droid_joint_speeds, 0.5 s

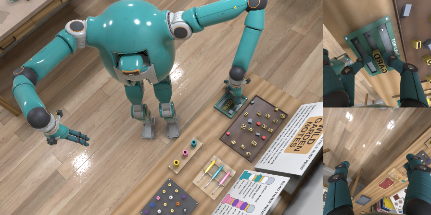R joints 98 55 -59 74 -84 110 132, 529 -228 339, 0 0 -100, 0 100 0, 126, tips 0 -75 146, 12 74 147, -12 74 147. L joints 22 117 -59 128 -93 40 51, 218 479 45, 2 0 -100, 92 38 2, 65, tips 0 21 145, 12 -103 128, -12 -20 147. Torso joints 486. Base. Camera 910 274 1361, -45 -11 -89, 0 99 -12

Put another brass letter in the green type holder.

[0.00, 0.00, 0.00, 0.00, 0.00, 0.00, 0.00, 0.00, 0.000, 0.000, 0.000, 0.000, 0.000, 0.000, 0.000, 0.000, 0.000, 0.17, -0.28, 0.23, -0.36, 0.23, 0.45, 0.14, 0.48, 0.000, 0.000, 0.000, 0.000, 0.000, 0.000, 0.000, 0.000, 0.000, 0.000, 0.000, 0.000, 0.000]
